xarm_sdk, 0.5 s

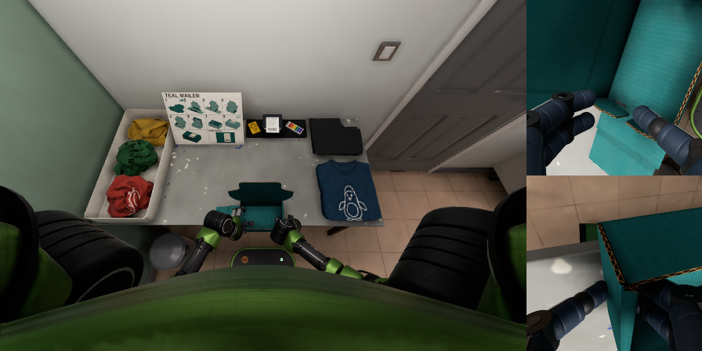R 306 -95 41, 38 20 -90, -5 98 19, 4, tips 0 -12 143, 12 9 145, -12 10 145. L 303 91 132, 58 -20 -79, -81 -24 -53, 34, tips 0 26 145, 12 -25 147, -12 -25 147. Base. Head 0 65. Camera 91 1 1022, 43 0 -90, 0 -100 0
right.set_servo_cartesian([305.7, -95.3, 40.8, 167.9, 22.7, 178.0])
right.set_gripper_position(25)
right.move_thumb(0.0, -11.6, 143.2)
right.move_index(11.5, 9.1, 144.7)
right.move_middle(-11.5, 9.5, 145.0)
left.set_servo_cartesian([303.1, 91.2, 131.6, -146.2, -17.5, -84.7])
left.set_gripper_position(226)
left.move_thumb(0.0, 25.7, 145.3)
left.move_index(11.5, -24.8, 146.6)
left.move_middle(-11.5, -24.9, 146.6)
base.move(0.0, 0.0, 0.0)
head.move(0.1, 64.8)

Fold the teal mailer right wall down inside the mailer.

right.set_servo_cartesian([306.2, -95.4, 40.7, 167.9, 22.7, 178.0])
right.set_gripper_position(0)
right.move_thumb(0.0, 7.4, 134.0)
right.move_index(11.5, -2.1, 140.3)
right.move_middle(-11.5, -8.1, 136.4)
left.set_servo_cartesian([329.3, 3.4, 106.8, -139.6, -4.8, -133.3])
left.set_gripper_position(227)
left.move_thumb(0.0, 26.0, 145.3)
left.move_index(11.5, -24.7, 146.7)
left.move_middle(-11.5, -24.9, 146.9)
base.move(-0.1, 0.0, 0.0)
head.move(0.1, 64.6)
